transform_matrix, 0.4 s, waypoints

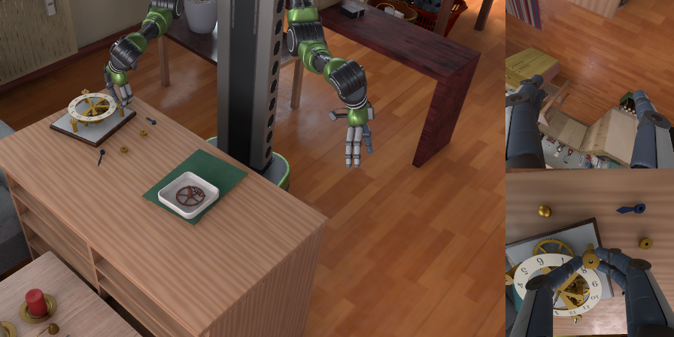R 481 -204 883, 0 0 -100, 20 98 0, 17, tips 0 -18 145, 12 15 146, -12 17 147. L 532 686 1056, 33 34 -88, -94 6 -33, 126, tips 0 75 145, 12 -74 147, -12 -74 147. Base. Camera 1761 930 2073, -67 -32 -67, -46 89 4
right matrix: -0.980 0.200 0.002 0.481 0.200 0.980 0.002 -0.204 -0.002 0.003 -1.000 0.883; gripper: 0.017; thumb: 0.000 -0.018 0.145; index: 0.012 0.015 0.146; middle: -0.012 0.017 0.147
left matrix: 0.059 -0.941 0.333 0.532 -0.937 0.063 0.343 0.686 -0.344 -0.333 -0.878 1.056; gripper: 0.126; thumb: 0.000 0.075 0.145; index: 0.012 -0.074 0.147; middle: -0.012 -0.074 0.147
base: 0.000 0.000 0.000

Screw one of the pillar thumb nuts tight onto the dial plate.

right matrix: -0.871 -0.491 -0.004 0.481 -0.491 0.871 0.001 -0.203 0.003 0.003 -1.000 0.882; gripper: 0.029; thumb: 0.000 -0.025 0.145; index: 0.012 0.023 0.146; middle: -0.012 0.024 0.146
left matrix: 0.059 -0.941 0.333 0.532 -0.937 0.063 0.343 0.685 -0.343 -0.333 -0.878 1.057
